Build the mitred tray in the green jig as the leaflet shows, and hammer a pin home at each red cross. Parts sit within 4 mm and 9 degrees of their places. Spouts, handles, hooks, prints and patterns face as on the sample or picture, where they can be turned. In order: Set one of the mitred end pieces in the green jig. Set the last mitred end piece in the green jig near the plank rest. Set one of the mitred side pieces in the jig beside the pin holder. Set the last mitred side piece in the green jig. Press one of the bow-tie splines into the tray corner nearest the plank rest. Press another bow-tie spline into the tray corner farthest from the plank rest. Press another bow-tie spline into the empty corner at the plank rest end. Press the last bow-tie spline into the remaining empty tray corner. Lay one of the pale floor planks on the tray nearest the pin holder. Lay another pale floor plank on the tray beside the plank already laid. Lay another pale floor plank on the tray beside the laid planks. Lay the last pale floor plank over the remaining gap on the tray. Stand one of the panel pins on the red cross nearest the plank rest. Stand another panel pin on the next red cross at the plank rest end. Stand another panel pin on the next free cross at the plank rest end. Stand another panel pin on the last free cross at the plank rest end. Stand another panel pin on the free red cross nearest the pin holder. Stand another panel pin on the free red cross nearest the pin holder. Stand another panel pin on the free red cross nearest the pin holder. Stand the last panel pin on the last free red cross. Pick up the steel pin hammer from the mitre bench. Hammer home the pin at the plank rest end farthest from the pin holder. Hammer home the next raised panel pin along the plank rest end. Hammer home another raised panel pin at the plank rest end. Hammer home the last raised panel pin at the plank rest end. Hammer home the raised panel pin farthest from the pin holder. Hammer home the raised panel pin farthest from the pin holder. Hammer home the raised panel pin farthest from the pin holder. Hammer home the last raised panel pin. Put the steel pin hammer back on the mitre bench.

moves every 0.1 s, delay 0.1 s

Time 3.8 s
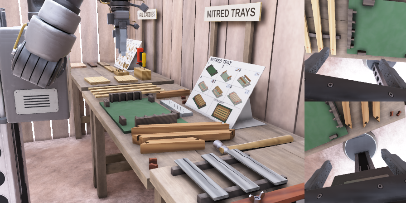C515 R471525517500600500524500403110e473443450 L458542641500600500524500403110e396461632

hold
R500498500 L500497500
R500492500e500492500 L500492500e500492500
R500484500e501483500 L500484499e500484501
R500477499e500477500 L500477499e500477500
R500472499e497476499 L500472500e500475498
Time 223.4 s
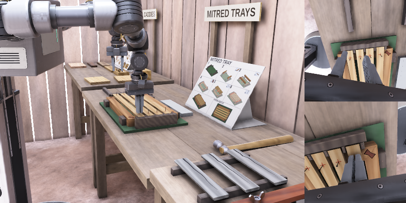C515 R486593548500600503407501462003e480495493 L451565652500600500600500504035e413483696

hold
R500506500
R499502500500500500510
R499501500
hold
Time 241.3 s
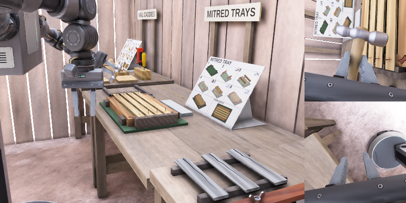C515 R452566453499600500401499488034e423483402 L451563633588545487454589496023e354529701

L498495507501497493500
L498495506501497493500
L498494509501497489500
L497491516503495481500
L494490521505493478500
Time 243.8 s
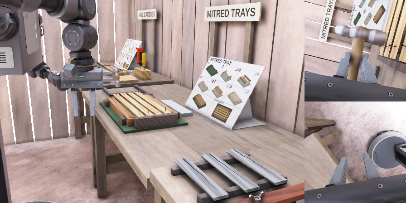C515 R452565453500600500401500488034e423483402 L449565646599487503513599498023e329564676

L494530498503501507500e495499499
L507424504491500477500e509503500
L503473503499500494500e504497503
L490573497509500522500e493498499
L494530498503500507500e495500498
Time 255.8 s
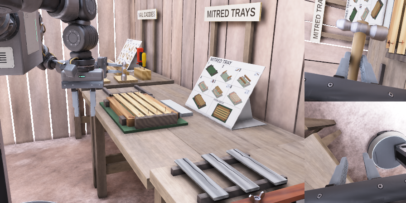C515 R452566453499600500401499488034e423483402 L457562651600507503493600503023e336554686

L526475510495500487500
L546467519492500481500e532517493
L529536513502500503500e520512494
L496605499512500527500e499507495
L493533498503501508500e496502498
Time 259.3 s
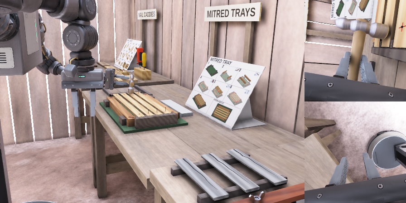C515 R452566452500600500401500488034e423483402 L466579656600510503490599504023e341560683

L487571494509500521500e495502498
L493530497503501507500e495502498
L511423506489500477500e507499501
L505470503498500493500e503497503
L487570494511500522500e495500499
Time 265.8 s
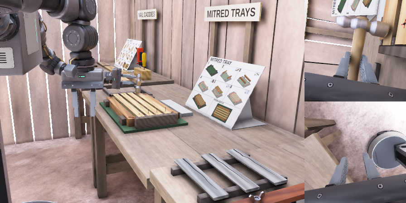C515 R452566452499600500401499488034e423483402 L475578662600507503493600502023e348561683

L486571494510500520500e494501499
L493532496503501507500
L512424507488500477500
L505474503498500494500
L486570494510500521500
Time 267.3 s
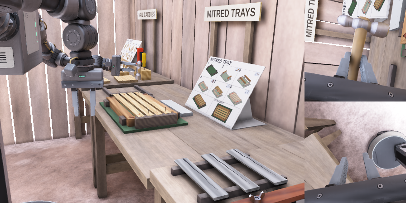C515 R452566453499600500401499488034e424483402 L474561662599510502490599505022e349551690

hold
L499497499499500498500
L500497499
L500498499
L501496500498500497500
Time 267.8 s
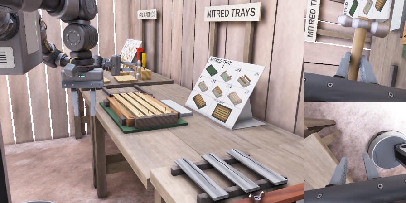C515 R452565453499600500401499488034e423483402 L474561662600509502491600504022e349551690

L506483502492500485500
L508484504488500479500
L498553499500499502500
L486610493513499526500e494511491
L494533497504500508500
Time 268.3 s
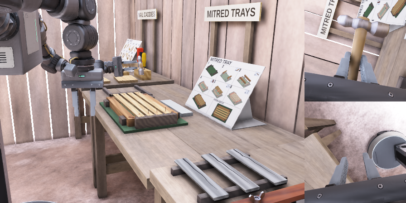C515 R452566453499600500401499488034e423483402 L477564663600496503504600497022e349560684

L509423506489501478500
L504474502498500494500
L489571494510500521500
L494531496504500507500
L509424507489500477500
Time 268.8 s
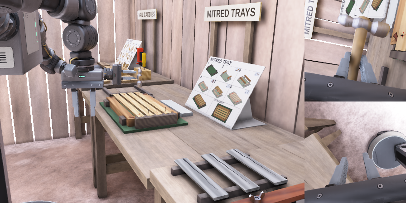C515 R452566452499600500401499488034e424483402 L474580661599510503490599504022e348561683

L503474504498500494500e502494506
L488572494510500521500e497499501
L494530496503501507500e497500500
L510421506488501477500
L504471503498500493500
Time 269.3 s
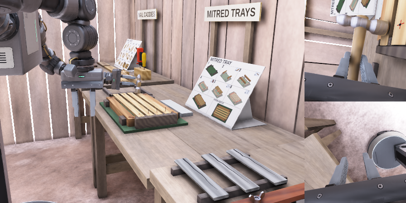C515 R452565452500600500401500488034e423483402 L474579661600507503493600502023e348561683

L488569494511500522500
L486543493510500522500
L497439501499500501500
L501426501499501496500
L500460499498501495500
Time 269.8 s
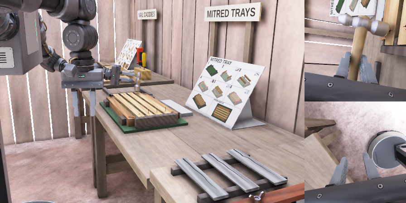C515 R452565453499600500401499488034e424483402 L474565662599512503488599505022e348551690

L499494498
L500497500
hold
hold
hold
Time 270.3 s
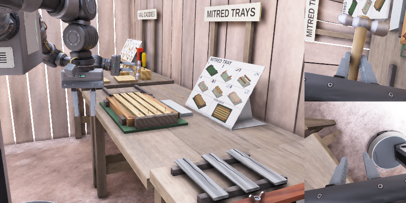C515 R452565453499600500401499488034e423483402 L474562662599510502490599504022e348551690

hold
L499497499
hold
hold
hold
L502497487500502499500
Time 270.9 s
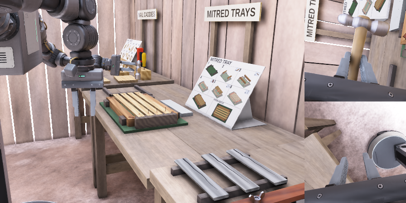C515 R452565453499600500401499488034e423483402 L474561661599510502490599504022e348551690

L505497472500505499500e511507496
L508496456499509499500e517512492
L510495447499511499500e520516489
L510495442499512499500e523519485
L510495440499513499500e525519483
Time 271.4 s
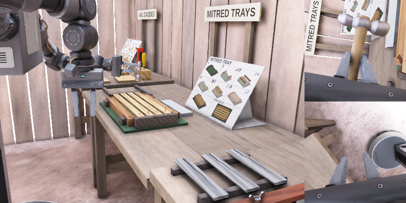C515 R452566453499600500401499488034e423483402 L478560643599510490491599506022e354556687

L510495440499513499500
L510496440499513499500
L509496440499513499500
L509495441500512499500
L509495441500512499500
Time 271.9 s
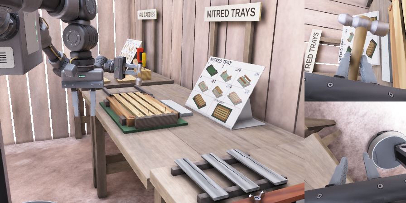C515 R452566453499600500401499488034e424483402 L483559613594510468493599508022e369565678

L509496440499513500500
L509496440499513500500
L509495441499512500500
L509496442499512500500
L508496445499512500500
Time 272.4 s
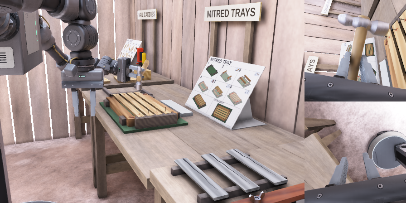C515 R452566453499600500401499488034e424483402 L489558582585510449494599510022e386570665

L506496456499509499500
L504497471499506499500
L501498484498504500500
L500499493
hold
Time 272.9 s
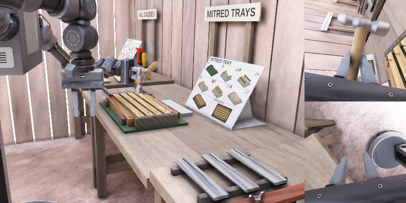C515 R452566452499600500401499488034e424483402 L492557565578510438496599510022e398571655

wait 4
L499498501
hold
hold
hold
L506484498484500494500
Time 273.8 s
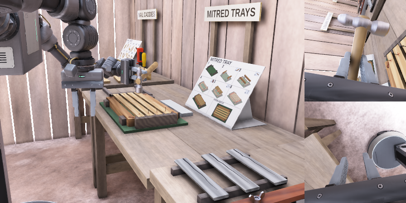C515 R452566453499600500401499488034e423483402 L492557565578510438496599510022e398571655

L510485498475500491500
L499554501499500501500e482514494
L486611505526500512500
L494537503509500504500
L510426498477500491500
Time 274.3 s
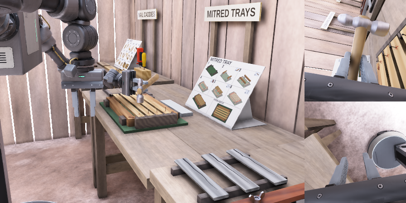C515 R452566452499600500401499488034e423483402 L492576565578511438494599510022e392576652

L504474499495500497500
L489571502521500509500
L494532502507501503500
L510424499476501490500
L504474500495500497500
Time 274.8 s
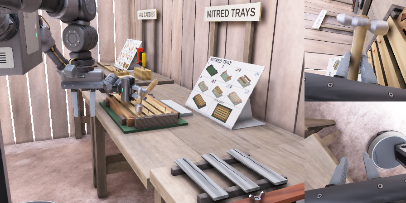C515 R452566452499600500401499488034e423483402 L492577565578509438494600507023e391577651

L488570502522500509500
L494532502508500503500e495500506
L511424499476500490500
L504474500494500497500
L488573502522501510500
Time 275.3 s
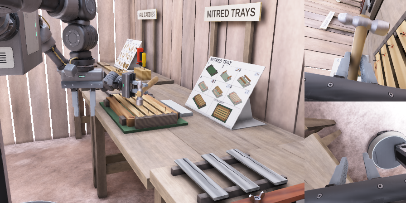C515 R452565453499600500401499488034e423483402 L494565566578497438500600496022e393576650

L493532501507501503500
L511422500475500490500
L504474501494500497500
L488572503522500509500
L494532501508500503500
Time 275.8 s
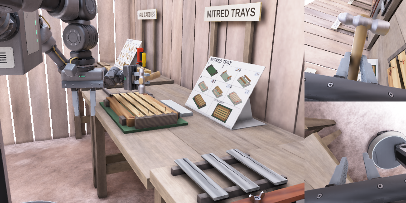C515 R452565453500600500401500488034e423483402 L495563565578498437500600496022e393576650

L510424499476500490500e510498492
L505470500493500497500
L487570502523500510500
L485546503522501510500
L497440502500501500500
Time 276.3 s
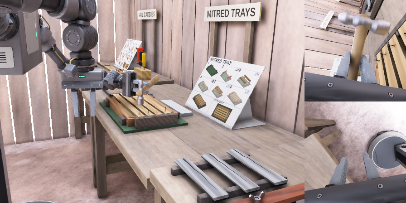C515 R452566452499600500401499488034e424483402 L492578565578512438494599511022e392576651

L501426501496500497500
L501460499495500498500
hold
hold
hold
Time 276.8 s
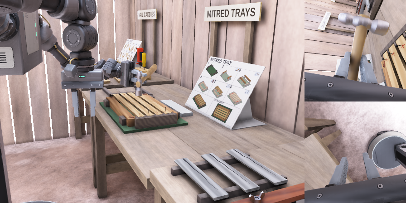C515 R452566452499600500401499488034e423483402 L492560566577511438494599510022e397571655

L499497500
L500495499497500499500
L505484498484500493500
L508486499476500490500
L498555502500499500500
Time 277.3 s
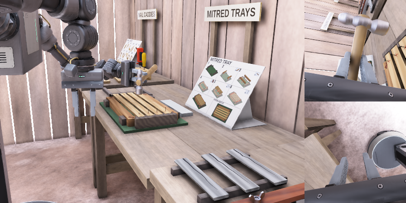C515 R452566453499600500401499488034e423483402 L493558566578504437497600502022e396572654

L488611504526499511500
L495534502508500504500
L508423499477501490500
L503474499495501497500e507496504
L490571501521500509500
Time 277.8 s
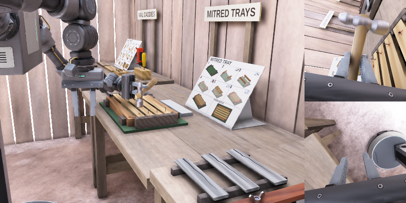C515 R452565453499600500401499488034e424483402 L493567566578498438500600496023e391577650

L495532502507500503500
L508423500476500490500
L503473500495500497500
L490572501522501510500
L495532501508501504500
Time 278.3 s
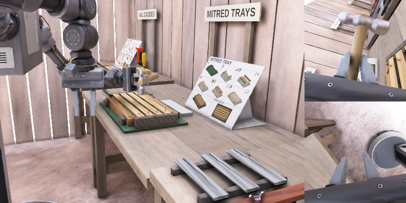C515 R452565453500600500401500488034e423483402 L494565566578497438500600495022e392577650

L509422500476500490500
L504474500495500497500
L490572501521500509500e496497507
L495531501507500503500e496499505
L509421500476500490500e507499494
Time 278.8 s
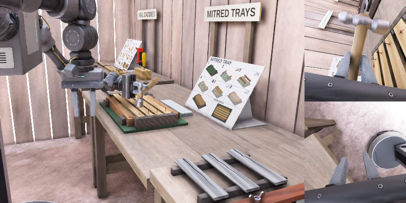C515 R452566452499600500401499488034e423483402 L492580566578512438494599511022e391577651

L504470500494500497500e504498500
L490568502522501510500
L487544503521501509500
L497441503500500500500
L500427501496500498500
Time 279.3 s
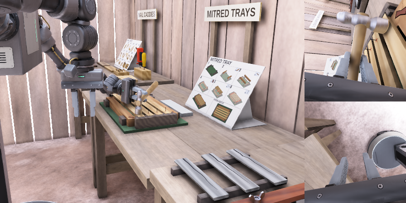C515 R452566452499600500401499488034e423483402 L491580566577514438492599512023e391576652

L500461499
hold
hold
hold
hold
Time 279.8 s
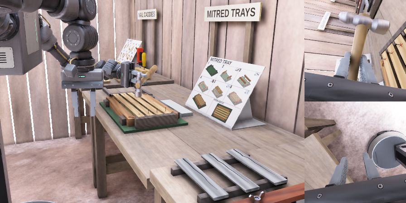C515 R452566452499600500401499488034e423483402 L492561566577512438493599510022e396571656

L524476506483500493500
L544470512474500489500
L530539514498499499500
L501606509526499511500
L495535503508500504500
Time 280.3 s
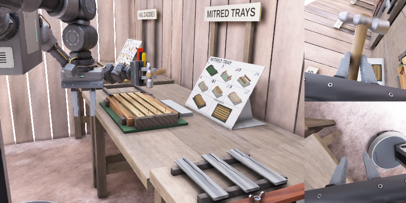C515 R452566452499600500401499488034e423483402 L503560570578496437500600494022e399572651

L507424499477500490500
L502474499495500496500
L491572501521500509500
L495534502507500504500
L509423500476500490500e508498495
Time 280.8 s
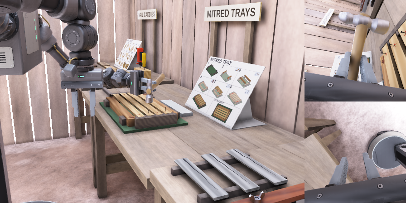C515 R452566452499600500401499488034e423483402 L501577570578511438494599510022e397573652

L503474500494500497500e506495503
L489573501522501509500e496499507
L495533501507501503500
L509425500476500491500
L504474500494500497500
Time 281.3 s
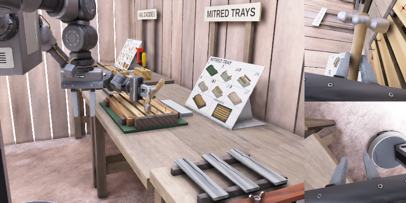C515 R452566452500600500401500488034e423483402 L501577571578508438495600507023e396574652

L489572501522500509500
L494533501508500503500
L509425500476500491500
L504474501493501497500
L490573502521501509500
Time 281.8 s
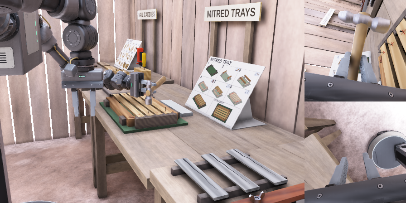C515 R452565453499600500401499488034e423483402 L503565571578498438500600496023e398573650

L494534502508500503500
L508425500477500491500
L503473500494500497500
L490573501522500509500e496498507
L495532501507500503500
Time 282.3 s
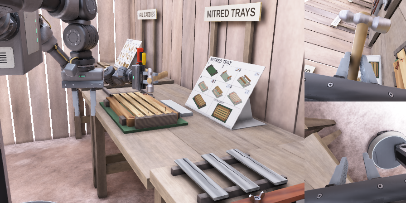C515 R452565453500600500401500488034e424483402 L504564571578497437500600496023e398573650

L509424500476500491500
L503475500494500497500
L490572502522500509500
L495531502507500503500
L509424500476500491500
